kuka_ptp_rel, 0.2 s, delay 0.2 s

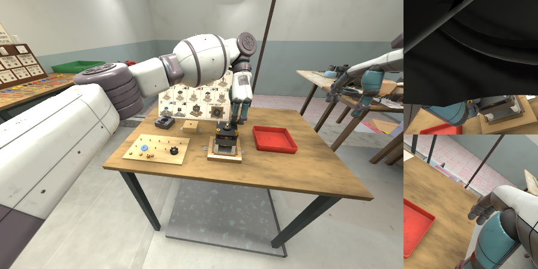R joints -12 105 63 108 83 -70 37, 727 -449 220, -1 0 -100, 100 -5 -1, 90, tips 22 3 153, 34 113 155, 9 113 154. L joints 130 9 -83 65 126 -111 -107, 730 -93 140, -1 -2 -100, 99 13 -1, 0, tips 22 -48 152, 34 -67 155, 8 -67 154. Torso joints 278. Base. Head 4 38. Camera 264 6 420, 79 6 -61, 7 -100 0

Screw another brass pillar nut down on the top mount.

R: PTP_REL {A1 0.02, A2 0.17, A3 -0.19, A4 -0.10, A5 0.02, A6 0.11, A7 0.05}
R: GRIP(90.2)
L: PTP_REL {A1 6.84, A2 -3.59, A3 -11.95, A4 0.38, A5 2.30, A6 -0.05, A7 -19.94}
